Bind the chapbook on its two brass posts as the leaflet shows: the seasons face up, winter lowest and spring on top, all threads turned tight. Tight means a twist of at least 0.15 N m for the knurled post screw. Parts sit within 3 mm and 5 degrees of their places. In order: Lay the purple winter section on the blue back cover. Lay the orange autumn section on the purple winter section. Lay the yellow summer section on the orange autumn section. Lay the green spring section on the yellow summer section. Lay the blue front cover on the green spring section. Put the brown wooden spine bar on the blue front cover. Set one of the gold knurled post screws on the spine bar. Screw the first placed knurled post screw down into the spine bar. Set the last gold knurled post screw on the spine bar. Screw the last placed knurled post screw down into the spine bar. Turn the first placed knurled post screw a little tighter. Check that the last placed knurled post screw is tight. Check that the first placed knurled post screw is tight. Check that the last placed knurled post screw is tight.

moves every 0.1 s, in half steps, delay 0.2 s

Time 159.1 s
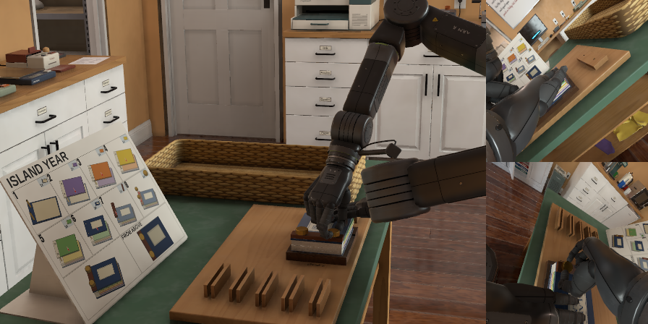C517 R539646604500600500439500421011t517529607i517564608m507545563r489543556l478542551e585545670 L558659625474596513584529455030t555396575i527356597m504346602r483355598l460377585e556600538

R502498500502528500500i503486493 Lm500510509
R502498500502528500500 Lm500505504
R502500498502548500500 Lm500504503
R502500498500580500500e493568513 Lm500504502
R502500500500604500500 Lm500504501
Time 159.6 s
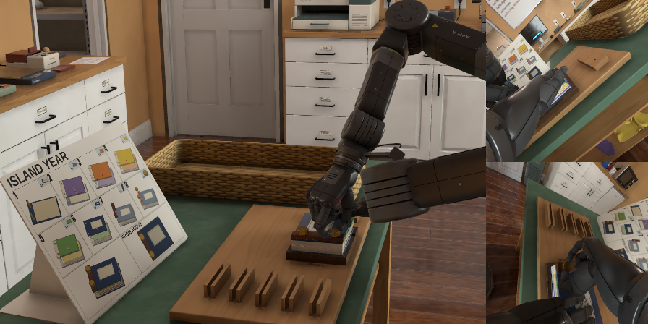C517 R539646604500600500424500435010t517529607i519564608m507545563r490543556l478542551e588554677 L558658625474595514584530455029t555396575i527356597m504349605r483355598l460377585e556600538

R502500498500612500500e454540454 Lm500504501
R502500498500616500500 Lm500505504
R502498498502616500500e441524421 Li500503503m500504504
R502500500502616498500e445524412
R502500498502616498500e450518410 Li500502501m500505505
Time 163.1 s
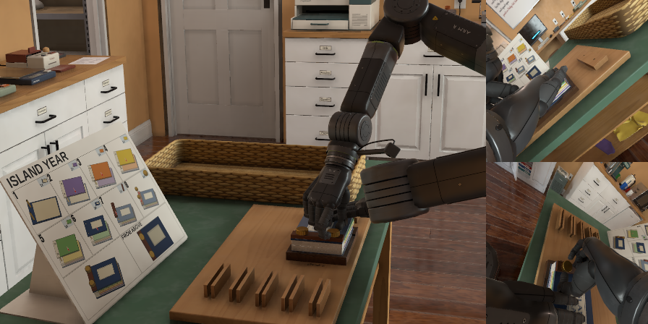C517 R539647604500600501448500414019t518524606i517571607m506544574r490540566l478539560e586552674 L558659625474596513584529455030t555396575i527356597m504347602r483355597l460377585e556600538

R502498498500426500500t499500500i500498500
R502496498500412500500t500504500i500495500 Lm501506507
R502498496498398500500e465560463
R502498496498410500500i501495500
R502498496498438500500t500502500i500495500
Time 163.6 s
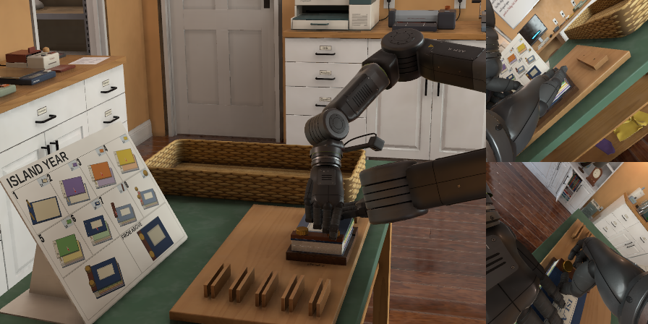C517 R539647604500600501497501400017t517524606i517569607m506544574r490540566l478539560e586570679 L558659625474596513584529455030t555396575i527356597m504346602r483355597l460377585e556601538

R504500498502470500500i500495500
R502498500502494500500t500499500i500499499 Lm500505505
R500498500502518500500t500505498i501495497m500500497r500501498l501501498
R500500500500538500500t501510496i502491494r500500497
R500500500500566500500t501510496i502490495m500500497r500500497l501500497e534476541 Lm500506506
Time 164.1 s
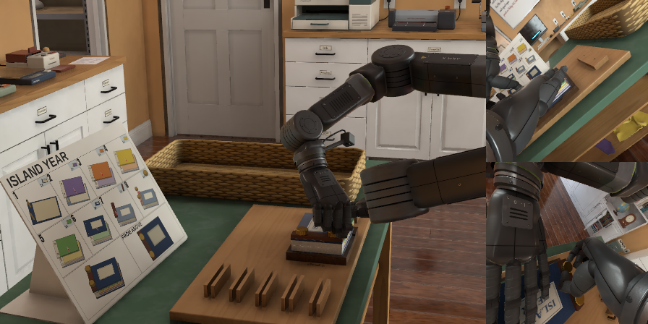C517 R539646603500600500542500409012t517527606i518564608m506544574r490540566l478539560e580576672 L558659625474596513584529455030t555396575i527356597m505346602r483355597l460377585e556600538

R500498500500592500500t501510496i502489495m500500497r500500497l501500497
R502498500500592500500t501508497i502490496m500500497r500500497e535446535
R502498498500576502500t501509497i502489496m500500497r500500497l500500498
R500500498500564502500t501510496i502487494m500500497r500500497l500500498e503426492
R502500498500558500500t501511496m500500497l500500498
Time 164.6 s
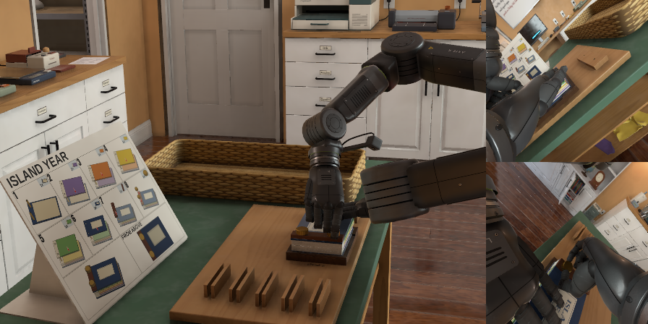C517 R539646604500600500486500401010t517529606i518564608m506544569r490540562l479539556e587569680 L558659625474596513584529455030t555396575i527356597m504347602r483355597l460377585e556600538

R502500498500546500500t501510496i501488495m500500497r500501497l500501498
R500500498500534500500t501511495i502487494m500500497l500501498e486418447
R502500498500526498500 Lm500506507
R504500498500526498500m500501498r500501499l500501499e497476482
R504502498500528500500t501509496i502489495l500501499e506526522 Lm500506507
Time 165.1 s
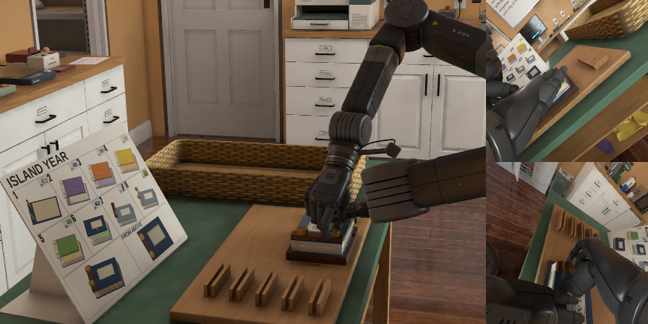C517 R539646604500600500444500417010t517529606i518564608m506544565r490541558l479540552e586549673 L558659625475596513584529455030t555396575i527356597m505347602r483355597l460377585e556600538

R502500498500528500500t502510495i502487494r500501499
R500500498500528500500t503511495r499501499
R500500498502528500500 Lm500506506
R502502498502548500500t502511495r500501499
R502502498502578500500
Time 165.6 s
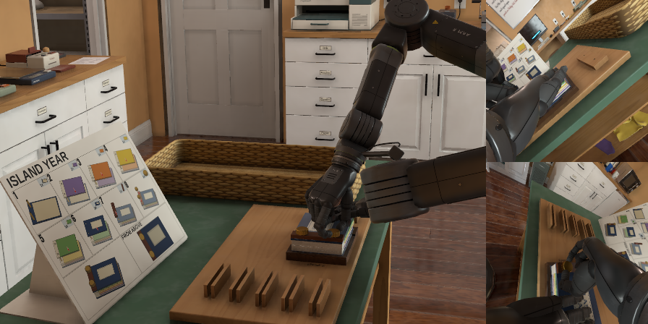C517 R539646604500600500427500432011t517529606i518564608m506545563r490542556l478541551e587551675 L558659625474596513584529455030t555396575i527356597m504346602r483355597l460377585e556600538

R502500500500602500500e477564492
R502500500500614502500
R502500500500616502500e444530432
R502500498502618500500
R502500498502614498500e445524412
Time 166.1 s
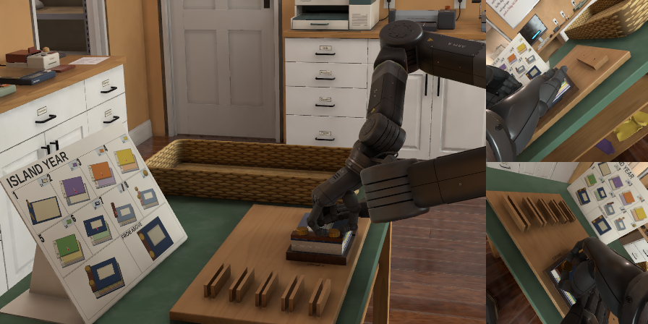C517 R539646604500600500400500491011t518529606i518564608m506545563r490543556l478541551e584565675 L558659625474596513584529455030t555396575i527356597m504347602r483355597l460377585e556600538

R502500500502616498500e453522414
R502500500502616500500
R502500498502616498500e468526424
R504500498502600498500
R504500498502574498500e487514461 Lm500506507
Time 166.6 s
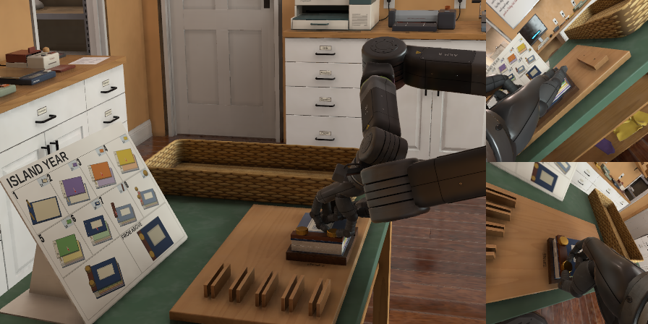C517 R539646604499600499439501579011t517529606i518564608m506545563r490543556l478541551e571571656 L558659625475596513584529455030t555396575i527356597m504347602r483355597l460377585e557600538

R504500498502542498500
R504500500500520498500
Rt501510496i502488494 Lm500506506
Rt501511495i502487493 Lm500505505
R502500498
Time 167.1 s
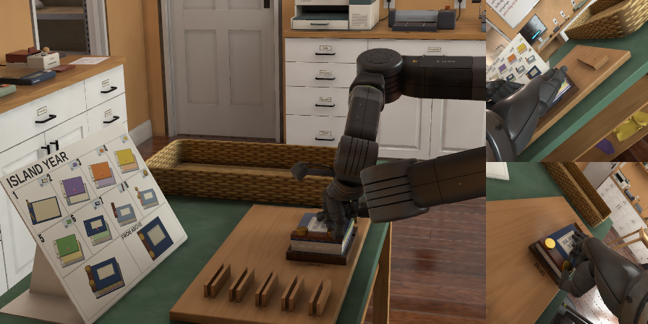C517 R539646604499600500489500599011t517529606i518564608m506545563r490543556l478541551e568574647 L558659625475596513584529455030t555396575i527356597m505346602r483355597l460377585e556600538

Lm500506506
Rt501509496i502490495
R502500498502492498500t500503499i500496499
R502500500502478498500t500499500i500501500
R502500500500442500500t500498500
R502500500500406500500t500497500i500502500e516466545
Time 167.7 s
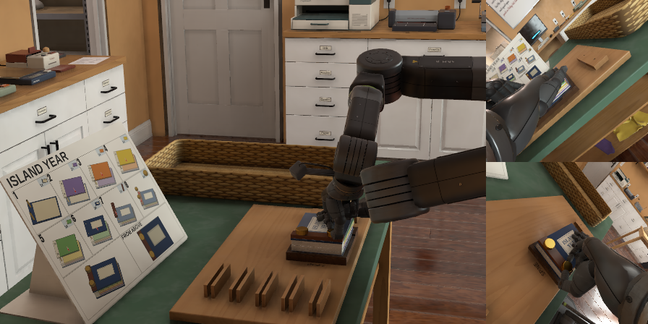C517 R539646604500600500488500599011t518529606i517564608m506545563r490543556l478541551e568574647 L558659625475596513584529455030t555396575i527356597m505347602r483355597l460377585e556600538

R502498500500386500500t499497500i499502500 Lm499506507
R502496500500382500500t499495500i499506499m500500502r500499502l500499501e534460573
R502496500500382500500t499497500i499505499m500499506r500497503l501498503
R502498500500380500500i500503499r500498506l501498505e551470584
R500498498500382500500m500500506r500499504
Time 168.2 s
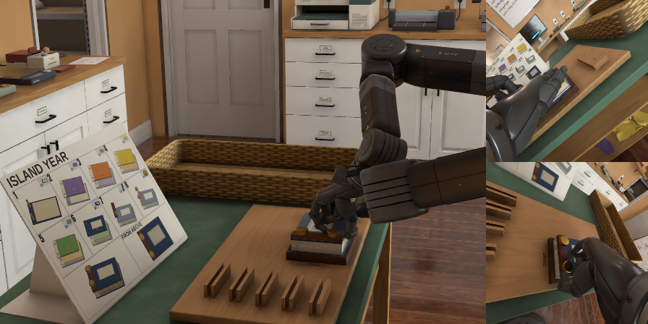C517 R539647604500600500424500565017t517525606i517568608m506545563r490542556l478541551e572567658 L558659625475596513584529455030t555396575i527356597m504346602r483355597l460377585e556600538

R500496498498384500500m500500506e558474573 Lm500506506
R500496498498384500500r500501504l500500502 Lm500506506
R500498498498390500500r500500504e534448525
R500498498498418500500l500500502
R496494498498454502500r500500502l500500502
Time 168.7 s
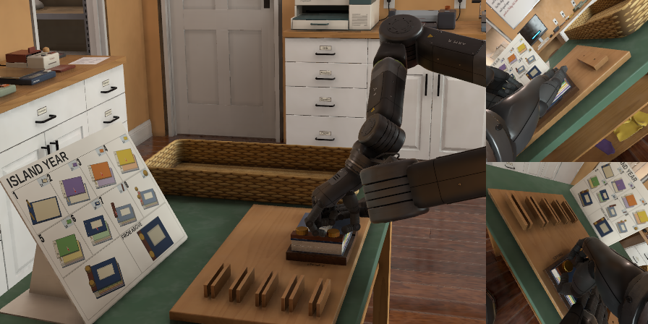C517 R539647604501600501405501469019t517523606i517571607m506544573r490540562l479539556e585560676 L558659625474596513584529455030t555396575i527356597m504347602r483355597l460377585e556600538

R498496498498474500500
R500496498498480500500
R500496498500480500500l500500501
R502498500500480500500
R502498498500480498500e491468467
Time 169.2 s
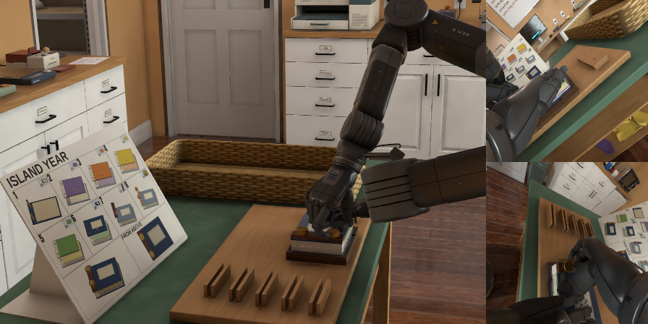C517 R539647604500600500429500430019t517523606i517571607m506544574r490541566l478539559e587550674 L558659625475596513584529455030t555396575i527356597m504346602r483355597l460377585e556600538

R498498500500480500500e497490488
R498498500500480502500e500510506 Lm501506507
R500498498500478502500e506528528
R504500496500478500500
R504500496500464498500e515590561 Lm501506506
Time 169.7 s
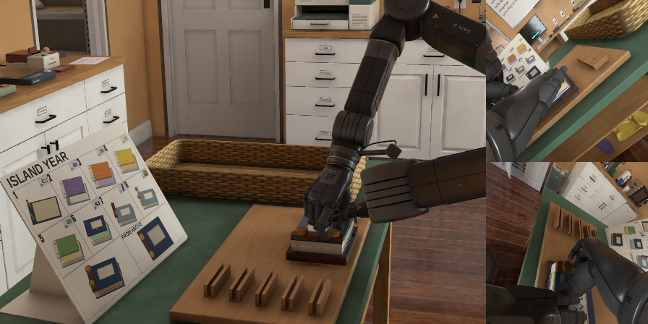C517 R539646604500600500442500419019t517524606i517571607m506544574r490541566l478539560e585544669 L558659625475596513584529455030t555396575i527356597m504346602r483355597l460377585e556600538

R502500500500448500500
R502498500500434500500
R502496500500424500500t500504500i500496500e493578507
R502498496500404500500i500495500
R502498496498400500500e460548457
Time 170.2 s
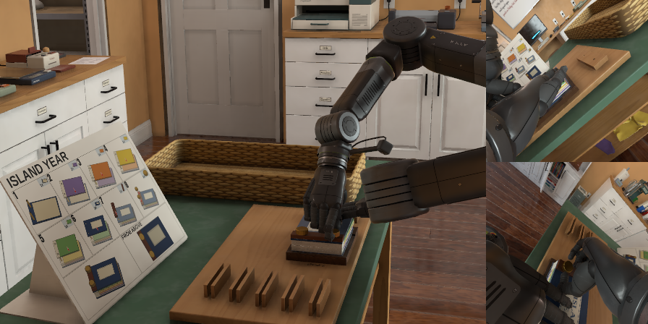C517 R539647604500600501474501403019t517524606i517571607m506544574r490541566l478539560e588565680 L558659625474596513584529455030t555396575i527356597m504347602r483355597l460377585e556600538

R502498496498420500500t500502500i500495500
R502496498500452500500i500495500
R502498498t500499500
R502500498502504500500t500501499i501497499r500500499l501500499
R502500500502524500500t500507497i501493496m500500497r500500497l501500497
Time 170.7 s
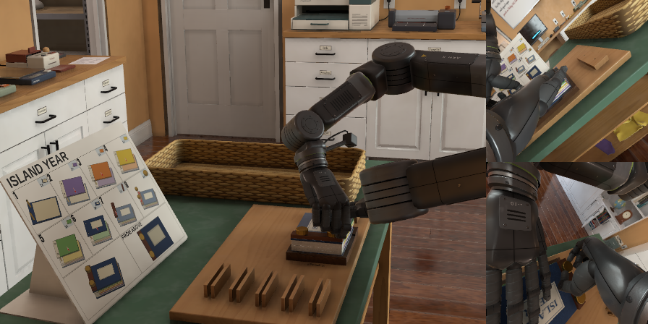C517 R539646603500600499542499409012t517528607i517564608m506544574r490541566l478539560e580575672 L558659625474596513584529455030t555396575i527356597m505347602r483355597l460377585e556600538

R500498500502548500500t501512495i502490494e525484530
R500498500500580502500m500500497r500500497l501500497 Lm499506507
R500498500500596502500t501512495i502487494m500500497r499500497l501500498e540452543
R502498500498588500500t501512495m500500497l500500498
R502498498500574500500m500500497r500500497l500500498e510426499 Lm500506506
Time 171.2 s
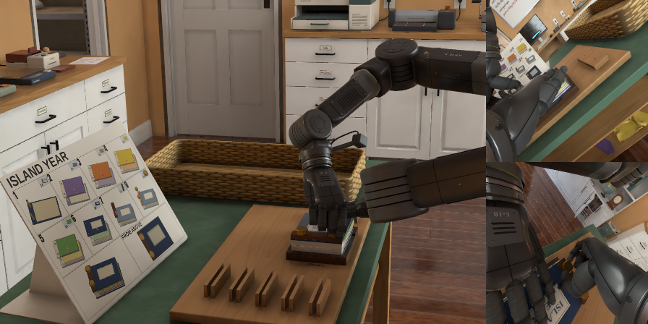C517 R539647604500600501512501401011t518528606i518564607m506544571r491541563l479539557e584572677 L558659625475596513584529455030t555396575i527356597m505347602r483355597l460377585e556600538

R502500498500566500500m500500497l500500498
R502500498500552502500m500500497r500501497l500501498e488398451
R502498498500536500500 Lm500506506
R500498500500526500500m500500497r500501498l500501498e488436451
R504500498500522498500e494466472
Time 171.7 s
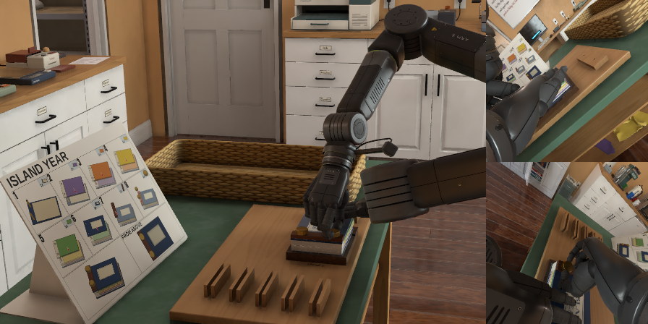C517 R539647604500600500451500413010t517529606i518564608m507544566r490540559l479540553e587553676 L558659625474596513584529455030t555396575i527356597m504347602r483355597l460377585e556600538

R506500498500520498500m500501498r500501498l500501499 Lm500506507
R504500498500522500500
R502500498500522500500
R502498500500522500500
R502498498502522500500 Lm500506506
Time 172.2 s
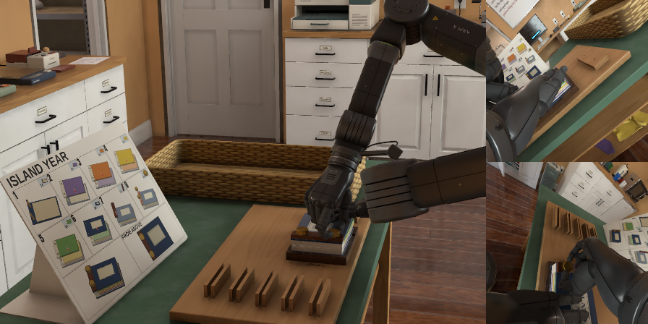C517 R539647604500600500435500424011t517529606i518564608m507545563r490542556l478541551e586548673 L558659625475596513584529455030t555396575i527356597m504346602r483355597l460377585e556600538

R502500498502524500500
R502500498500536500500
R502500500500566500500e497554512 Lm500506506
R502500500500594500500
R502500500502612500500e459544461
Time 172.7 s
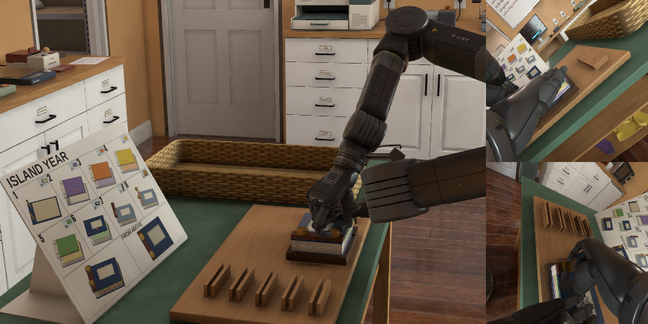C517 R539647604500600500420500440011t517529606i518564608m507545563r490542556l478541551e588558679 L558659625474596513584529455030t555396575i527356597m504347602r483355597l460377585e556600538

R502498498502616500500
R502498498502616500500e439524419
R502500498502616500500
R502500500502616500500e448520410 Lm500506507
R502498500502616500500
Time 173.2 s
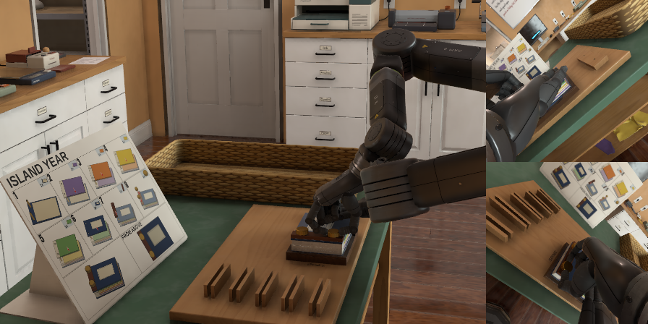C517 R539647604501600499403501525011t517529607i518564608m507545563r490542556l478541551e579568670 L558659625475596513584529455030t555396575i527356597m504347602r483355597l460377585e556600538

R502500498502616498500e468524424
R504500498502608498500e474510430
R504498498502582498500
R504498498502550498500t501508497i502491496r500501500
R504498498500516498500t500502499i500498499r500501500
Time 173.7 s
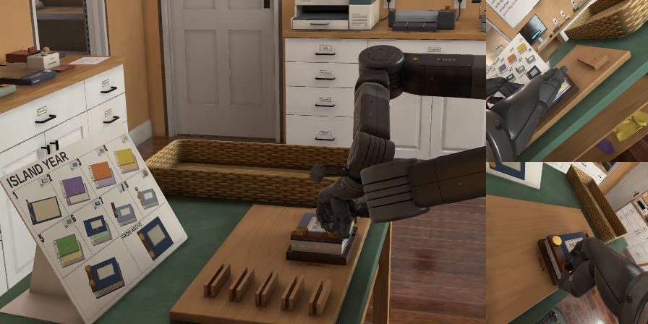C517 R539647604499600499467500594011t517529607i518564608m507545563r490542556l478541551e569573650 L558659625475596513584529455030t555396575i527356597m505347602r483355597l460377585e556600538

R502498500500480498500t500499500i500501500r500499500
R502498500500436500500t500498500i500501500r500499500e508472525
R502498500500402500500t500497500i500502500 Lm499506506
R502498500500384500500t499497500i500502499e527460564
R500498500500382500500t499495500i499506499m500499503r500499502l500499501 Lm499507506
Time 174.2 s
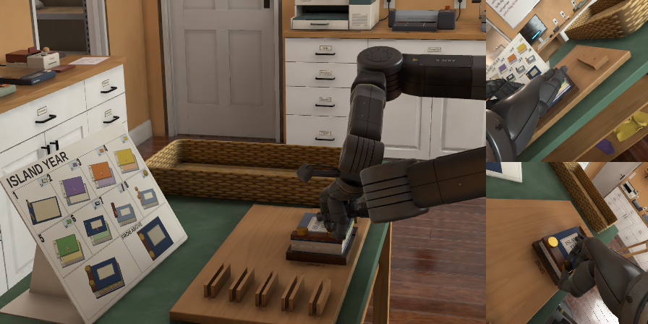C517 R539647604500600500461500592013t518527607i517566608m507545563r490542556l478541551e569570652 L558659625474596514584529455030t555396575i527356597m505346602r483355597l460377585e556600538

R500498500500384500500t499497500i499505500m500499507r500498503l500499504e543466579
R502500500500382500500i500503500m500498507r500499506l500499503
R502498498500380500500m500500506l501499506e559472585 Lm500508508
R500494498498382500500i500499500m500500505r500500503 Li500499499m500508508
R500496498498386500500r500500502l501499504e548458548 Li500501500
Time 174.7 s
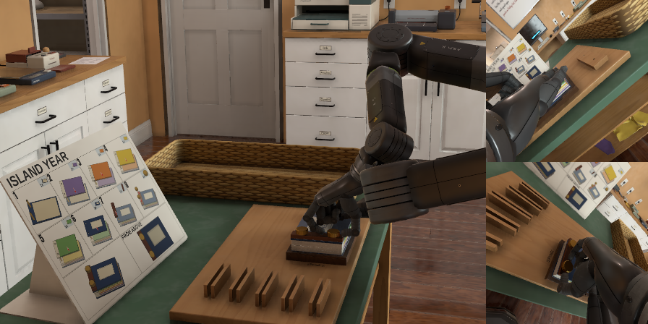C517 R539647604501600501401501514019t517523607i517571608m507543570r491540561l478540555e581563671 L558659625475596513584529455030t555396575i527356597m504347601r483355597l460377585e556600538

R500500498498394500500r500500502 Li500501500m500507508
R498496498498426502500l500500501 Lm500507508
R498496498498458500500m500500501r500500502
R500498498498476500500 Lm500506507
R500498498498480500500
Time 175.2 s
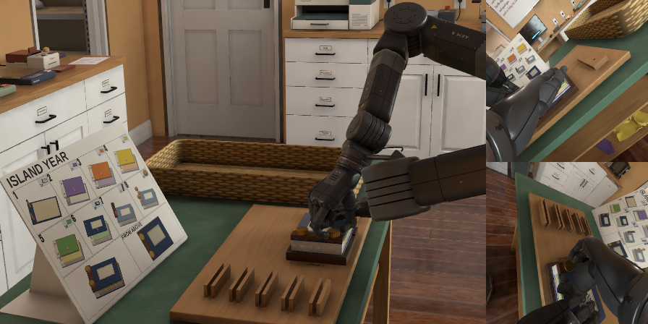C517 R539647604500600501421501439019t517523607i517570608m507543574r491540564l479539559e587553676 L558659625475596513584529455029t555396575i527357597m504347602r483355597l460377585e557599538

R500498500500480500500
R500498500500480498500e491464465 Lm500506506
R500498498500480498500e494476474
R498498500500482500500e497494490
R498494500500480502500e503508510
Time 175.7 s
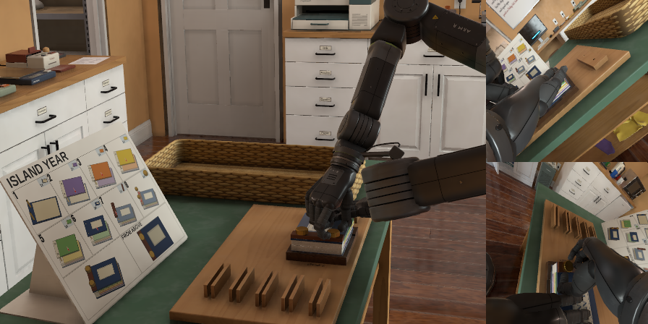C517 R539647604501600500436500423019t517523606i517570608m507543574r491540566l479539560e585545669 L558659625474596513584529455030t555396575i527357596m504346602r483355597l460377585e556600538

R502498498500478502500e506534530
R504500496500476500500 Lm501506506
R504500496500460500500
R502498498500444500500
R502498502500434500500
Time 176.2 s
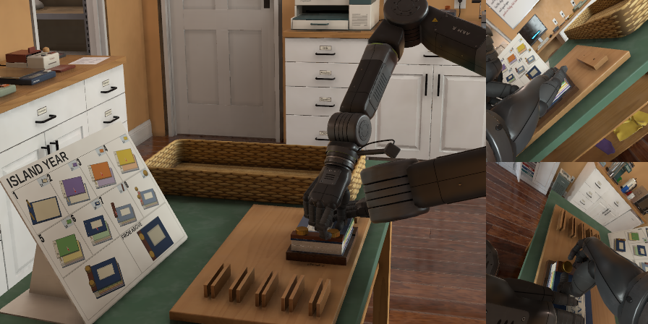C517 R539647603500600500449500414018t517524606i517570608m507543574r491540566l479539560e586550673 L558659625474596513584529455030t555396575i527357596m504347602r483355597l460377585e556600538

R502498500500420500500t500504500i500495500 Lm501506507
R502498498500402500500e467562469
R502498496500402500500i501495500
R502496494498424500500t500503500
R502498498500458500500i500501500
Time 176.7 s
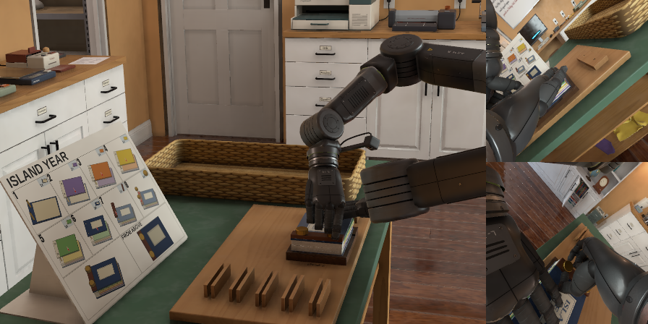C517 R539647604500600501508501400014t517526606i517567608m507543574r491540566l479539560e585573678 L558659625474596513584529455030t555396575i527357596m505346602r483355597l460377585e556600538

R502498498500482500500t500500499i500498499
Rt500504498i501493497m500500497r499501498l500500498
R502500498t501509496i502488495r500500497 Lm500506506
Rt501510496m500500497l501500497
Rt501512495i502488495m500500497r500500497
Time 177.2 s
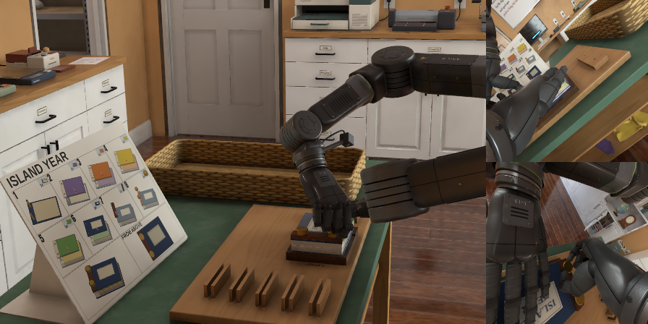C517 R539647603500600499544499410011t517528606i518564607m507543574r490540565l479539559e580577672 L558659625474596513584529455030t555396575i527357596m505347602r483355597l460377585e556600538

Rm500500497r500500497l501501497
Rt501512495m500500497
R502500498502504500500m500500497r500500497l500500498
R502500498502514500500m500500497l500500498e505490508
R502500498500528500500
